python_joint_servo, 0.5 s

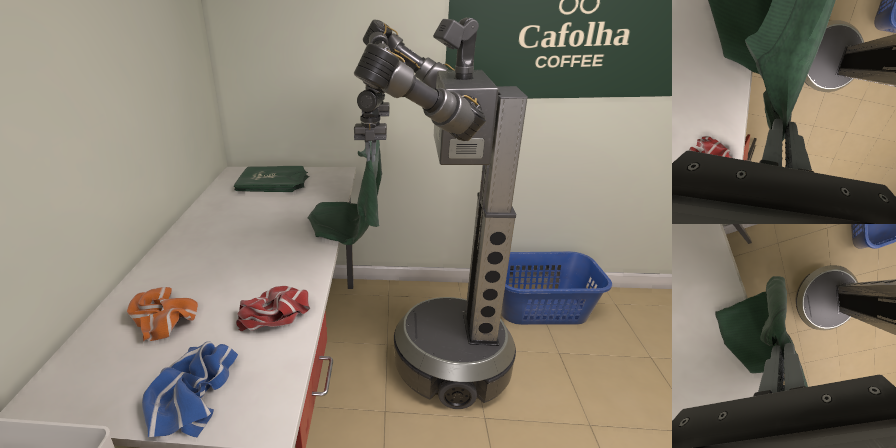R joints 125 18 -103 132 -66 23 116, 374 -118 1165, 0 0 -100, -100 1 0, 4. L joints 128 31 -108 137 -68 24 -75, 376 196 1164, -1 0 -100, -100 1 1, 6. Torso joints 827. Base. Camera 283 1774 1723, 13 -88 -46, -99 -12 -4
right.servo_j([2.181, 0.319, -1.796, 2.310, -1.158, 0.408, 2.023])
right.gripper.move(0.004)
left.servo_j([2.227, 0.539, -1.884, 2.394, -1.180, 0.411, -1.309])
left.gripper.move(0.006)
torso.move(0.827)
base.move(0.000, 0.000, 0.000)

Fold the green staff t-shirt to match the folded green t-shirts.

right.servo_j([2.024, 0.217, -1.886, 2.311, -1.124, 0.188, 2.076])
right.gripper.move(0.000)
left.servo_j([2.065, 0.562, -1.992, 2.442, -1.162, 0.166, -1.332])
left.gripper.move(0.007)
